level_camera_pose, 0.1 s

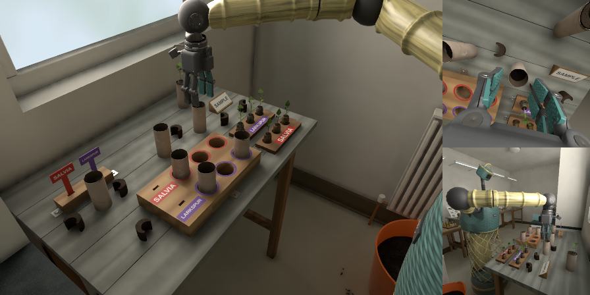R -71 465 841, 0 100 -1, 58 1 81, 60. Camera 1451, 0 62 78, 100 0 0
R482616460500600499558501581060

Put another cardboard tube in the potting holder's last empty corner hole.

R482619462500600500558500581060
